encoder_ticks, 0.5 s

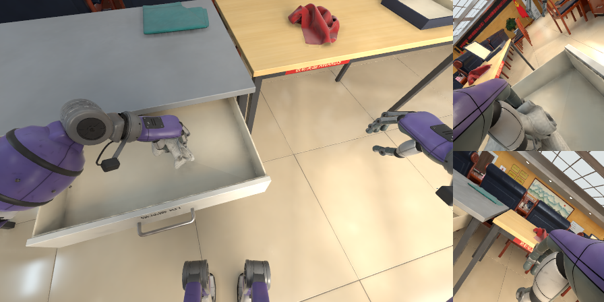R joints 2 133 -38 132 119 54 -11, 419 -358 833, 40 8 -91, 90 16 41, 30, tips 15 24 124, 21 69 125, 4 69 125, -12 69 121. L joints 48 51 -29 121 68 -57 -28, 445 134 757, 14 -10 -99, -42 90 -15, 16, tips 15 -24 125, 22 -55 127, 4 -55 126, -13 -49 122. Torso joints 328. Base. Head 0 60. Camera 180 0 1191, 50 0 -87, 0 -100 0
2074,3562,1617,3553,3407,2666,1919,30,15,24,124,21,69,125,4,69,125,-12,69,121,2590,2630,1719,3419,2820,1395,1733,16,15,-24,125,22,-55,127,4,-55,126,-13,-49,122,328,0,0,2048,2047,2732

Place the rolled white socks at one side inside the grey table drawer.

2074,3562,1617,3553,3407,2666,1919,30,15,24,124,21,69,125,4,69,125,-12,70,121,2606,2571,1675,3370,2782,1402,1708,1,15,-33,124,21,-51,125,4,-53,125,-13,-47,121,328,0,0,2048,2047,2730
